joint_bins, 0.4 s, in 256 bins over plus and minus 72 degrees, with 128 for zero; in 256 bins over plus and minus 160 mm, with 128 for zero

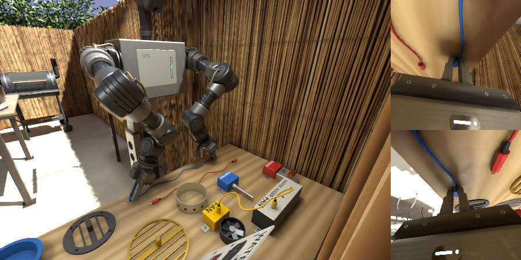R joints 82 12 -140 109 -73 -18 -76, 368 -308 837, -2 -50 -87, 100 -3 0, 13. L joints 82 -14 -139 94 -73 -4 -75, 390 143 836, 5 50 -86, -99 10 0, 13. Torso joints 840. Base. Camera 922 -494 1346, -67 63 -39, 69 73 0

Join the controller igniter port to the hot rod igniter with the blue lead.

137 128 129 139 126 133 133 0 137 130 134 136 125 132 130 0 128 128 128 128
